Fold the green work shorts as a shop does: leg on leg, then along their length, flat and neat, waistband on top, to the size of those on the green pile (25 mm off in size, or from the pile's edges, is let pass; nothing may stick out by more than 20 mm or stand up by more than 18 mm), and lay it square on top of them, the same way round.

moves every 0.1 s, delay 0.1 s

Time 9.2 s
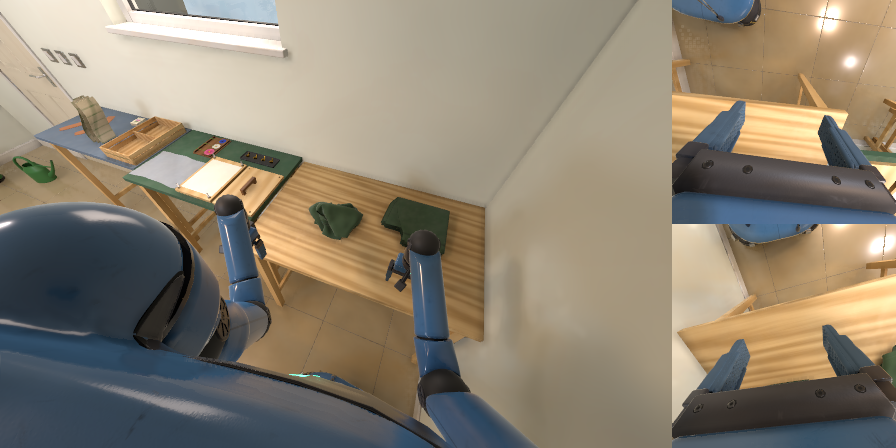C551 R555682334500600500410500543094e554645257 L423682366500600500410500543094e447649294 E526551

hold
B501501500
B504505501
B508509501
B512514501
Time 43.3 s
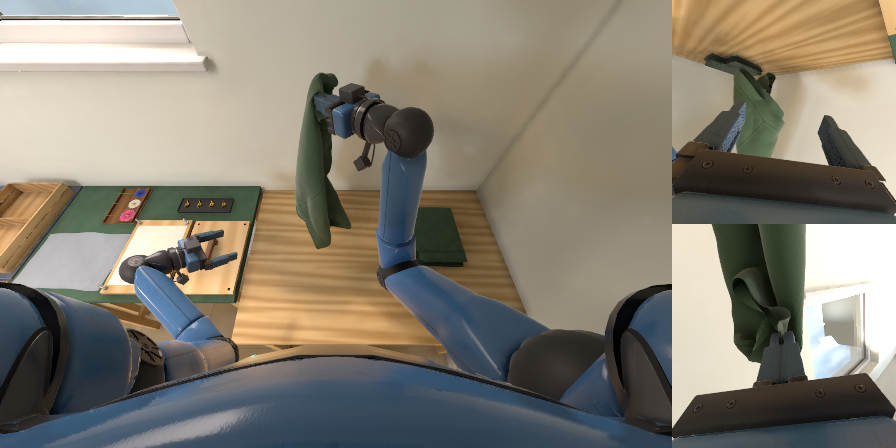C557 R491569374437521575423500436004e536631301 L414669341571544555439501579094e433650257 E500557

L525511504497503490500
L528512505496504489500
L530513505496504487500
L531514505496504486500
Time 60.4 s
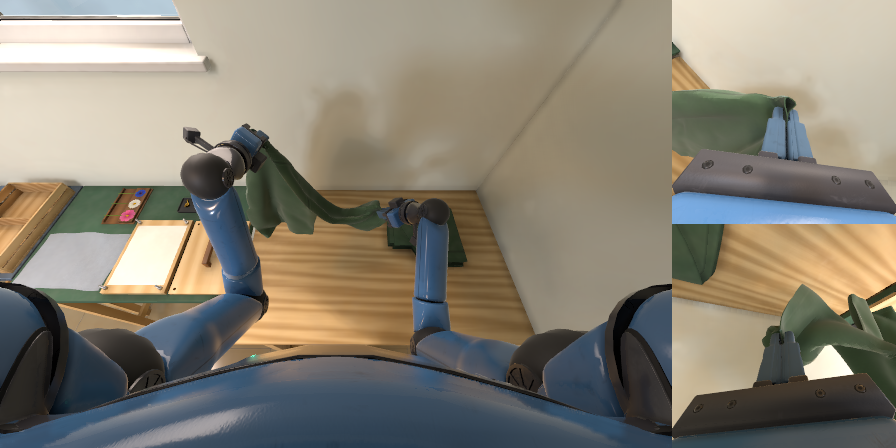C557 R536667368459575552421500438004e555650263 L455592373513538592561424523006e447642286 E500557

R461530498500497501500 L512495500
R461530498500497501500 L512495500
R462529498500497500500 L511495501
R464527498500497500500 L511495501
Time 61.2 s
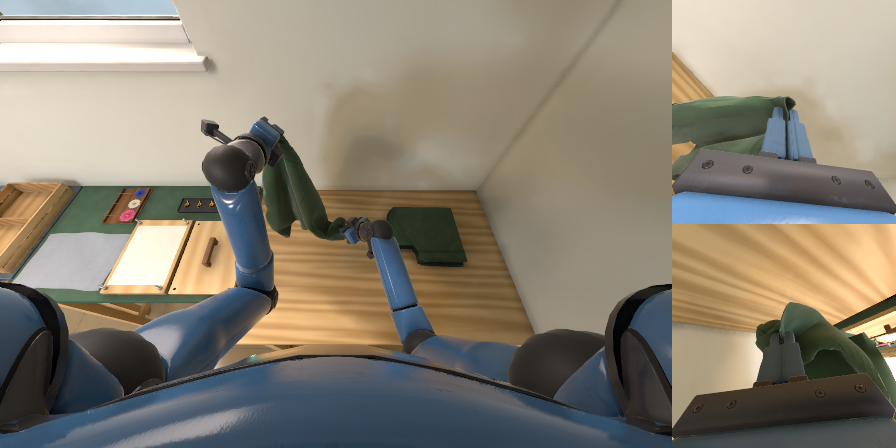C557 R503693367454575549427500431004e549650262 L465589375513538592561424523006e453640290 E500557

R489508499500497501540 L503498499
R495504499500498500540 L502499499
R499500499500499500540
R500499499500500500540
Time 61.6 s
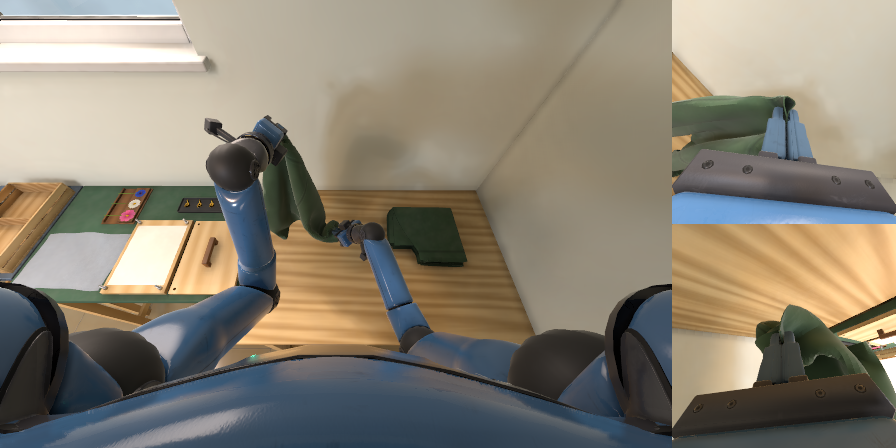C557 R499696367453574547429500429012e549650263 L466588375513538592561424523006e453640290 E500557

R500500500500500500540
R500500500500500500540
R500499500500500500540
R500499499500500500540
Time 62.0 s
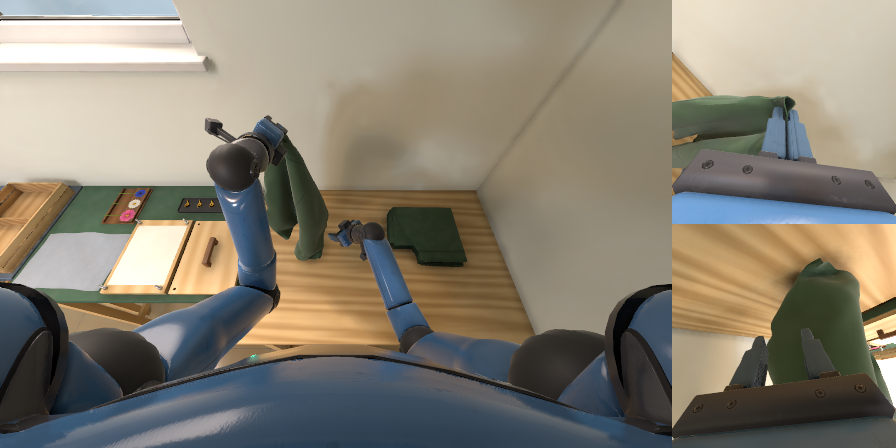C557 R499696368452574547429500429044e549650263 L466588375513538592561424523006e453640290 E500557

R500500499500500500540 L500498499
R500500499500500500531
hold
hold
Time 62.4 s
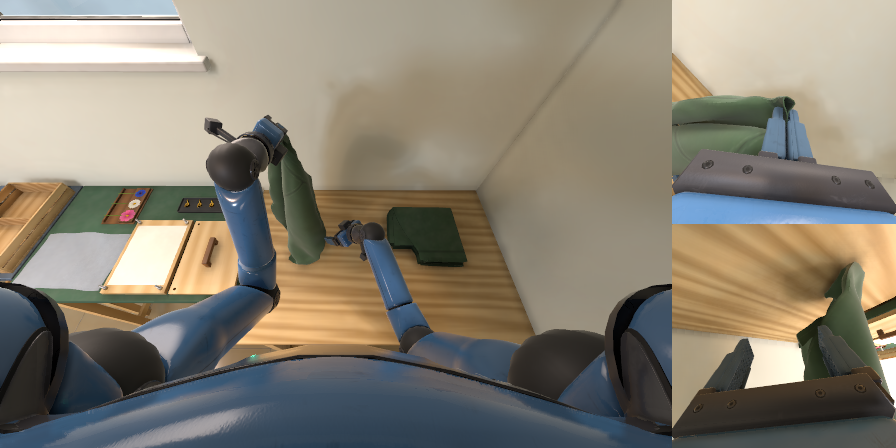C557 R499696367452574547429500429086e549650263 L466588375513538592561424523006e453640290 E500557

hold
hold
hold
hold
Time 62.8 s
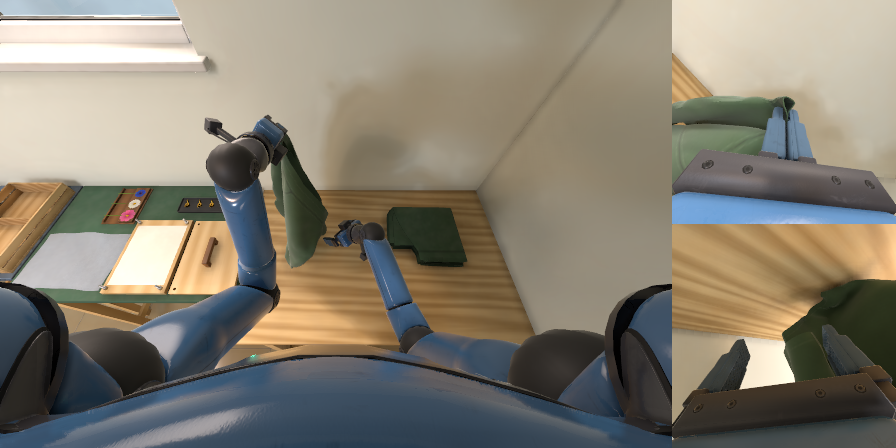C557 R499696367452574547429500429094e549650263 L466588375513538592561424523006e453640290 E500557

hold
hold
hold
hold
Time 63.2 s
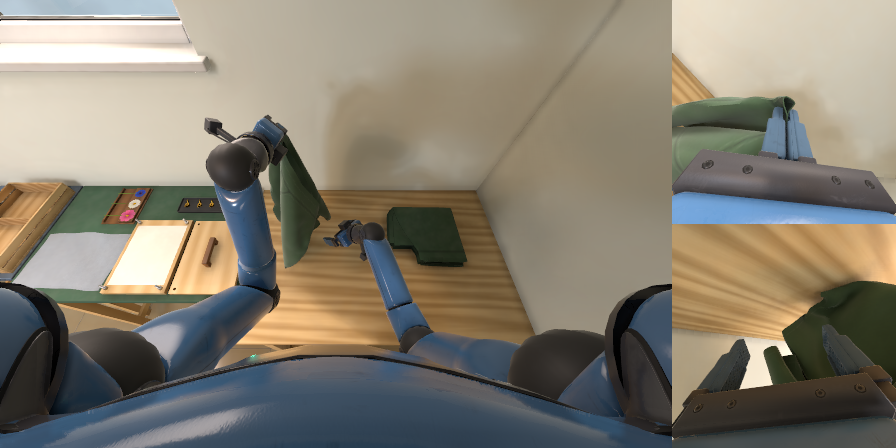C557 R499696367452574547429500429094e549650263 L466588375513537592561424523006e453640290 E500557

R501499499
R503497497502499502500
R506495494503498503500
R511492489504498504500 L500499499
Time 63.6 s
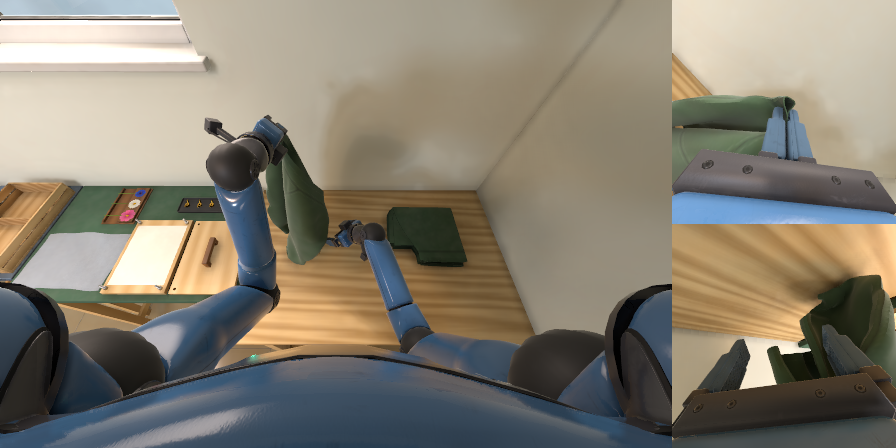C557 R499696367451573548430500429094e549650262 L466588375513538592561424523006e453640290 E500557

R516489484504498505500
R520486479504498505500
R524484475504498504500
R527483472504498504500
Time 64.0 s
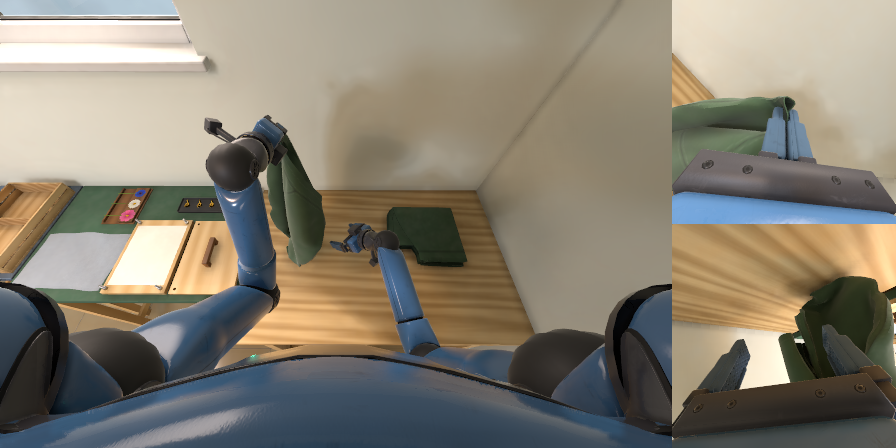C557 R507690359444566550432499426094e553652248 L466588375513537592561424523006e453640290 E500557

R529482471504498504500
R530482471504498504500
R530482470503498505500
R529482470503498505500
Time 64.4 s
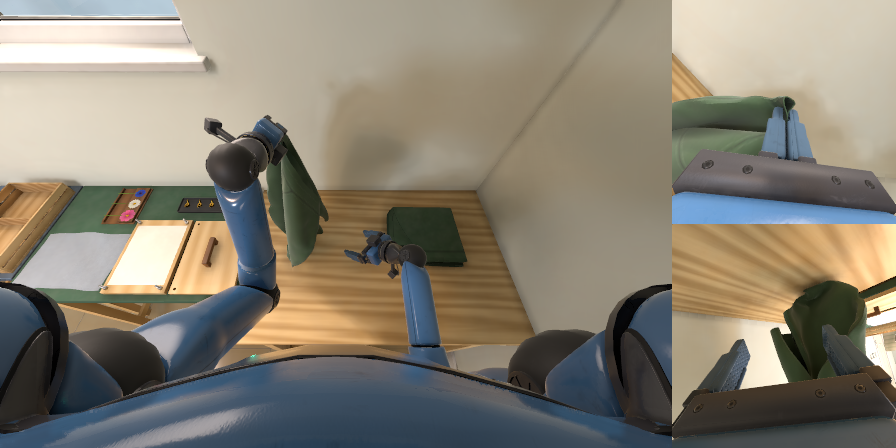C557 R520682346439560552435500424094e553651234 L466588375513537592561424523006e453640290 E500557

R528482472504498504500
R525484475504498504500
R522486477504498504500
R518488481504498504500
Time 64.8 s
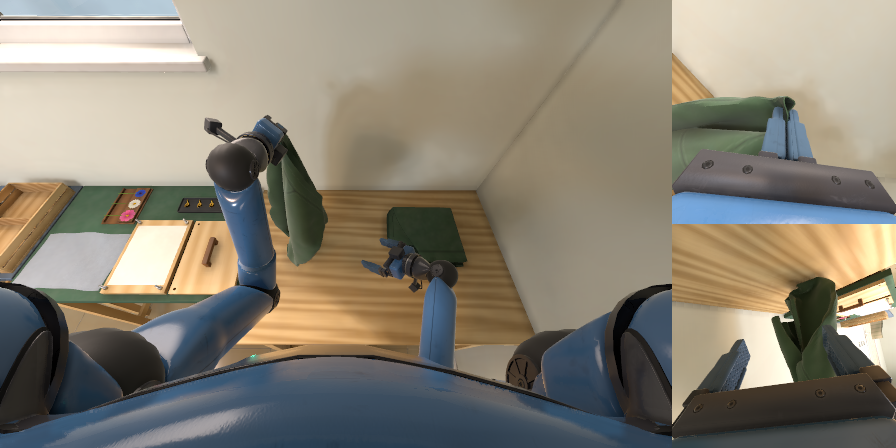C557 R531675335434553553437500423094e548650227 L466588375513537592561424523006e453640291 E500557

R514491486503498504500
R508495493502499503500
hold
hold
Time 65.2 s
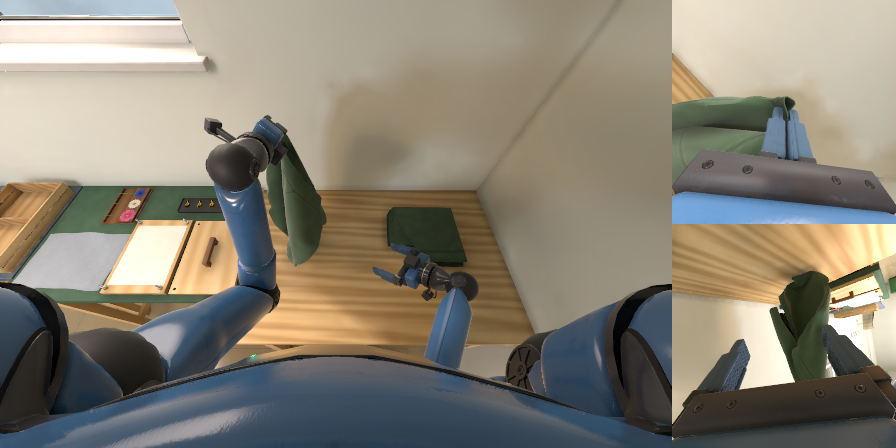C557 R537671329430547555438500421094e544649225 L466588375513537592561424523006e453640290 E500557

hold
hold
hold
hold
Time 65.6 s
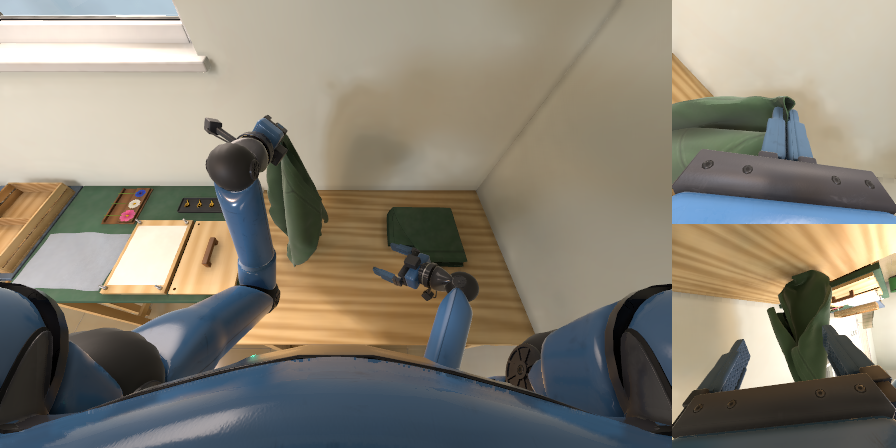C557 R537671329430547555438500421094e544649225 L466588375513537592561424523006e453640290 E500557

L500499499
hold
hold
hold
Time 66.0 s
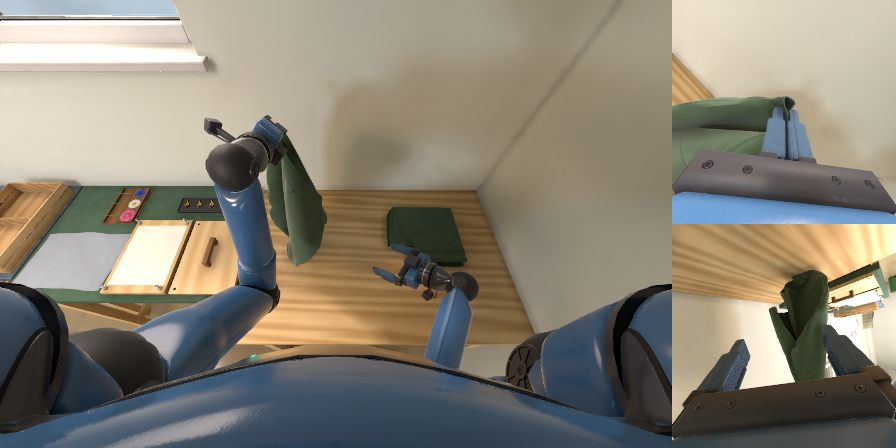C557 R537671329430547554438500421094e544649225 L466588375513537592561424523006e453640290 E500557

hold
hold
hold
hold
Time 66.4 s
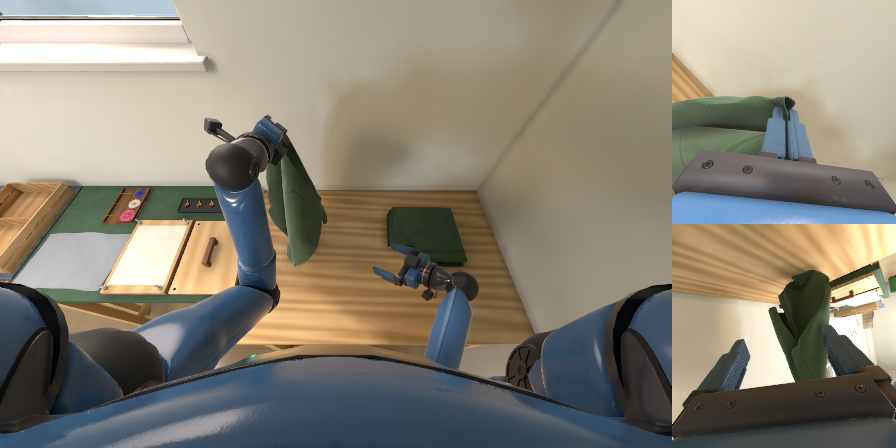C557 R537671329430547555438500421094e544649225 L466588375513537592561424523006e453640290 E500557

hold
hold
hold
hold
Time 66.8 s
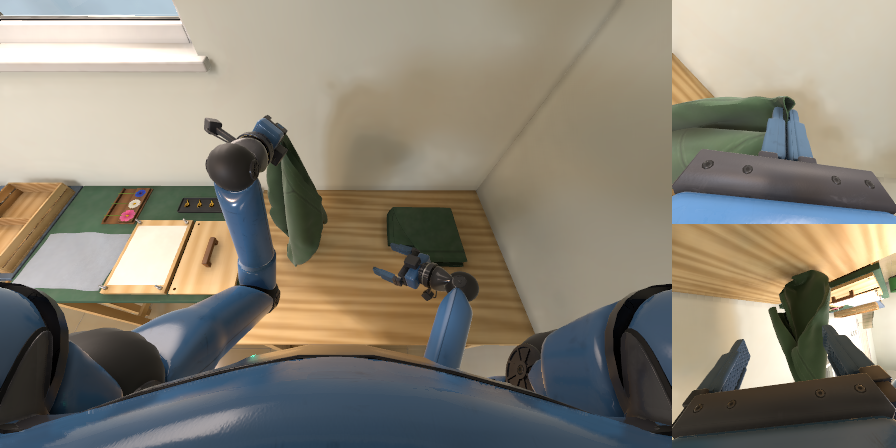C557 R537671329430547555438500421094e544649225 L466588375513537592561424523006e453640290 E500557

hold
hold
hold
hold
